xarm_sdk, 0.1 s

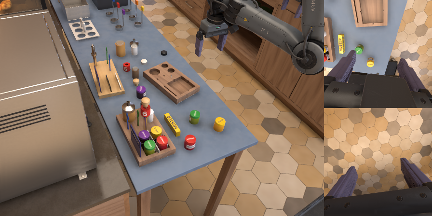R 473 -387 222, 0 0 -100, -100 5 0, 94. L 255 298 277, 0 0 -100, 0 -100 0, 94. Base. Camera -457 889 851, 61 -34 -71, -44 -90 5
right.set_servo_cartesian([472.6, -387.0, 222.2, -179.7, -0.1, -92.8])
right.set_gripper_position(850)
left.set_servo_cartesian([254.7, 298.1, 276.6, 180.0, 0.0, 0.0])
left.set_gripper_position(850)
base.move(0.0, 0.0, 0.0)

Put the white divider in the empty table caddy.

right.set_servo_cartesian([473.0, -387.1, 222.3, -179.7, -0.1, -92.8])
left.set_servo_cartesian([254.5, 298.0, 276.5, 180.0, 0.0, 0.0])
base.move(0.5, 0.0, 0.2)
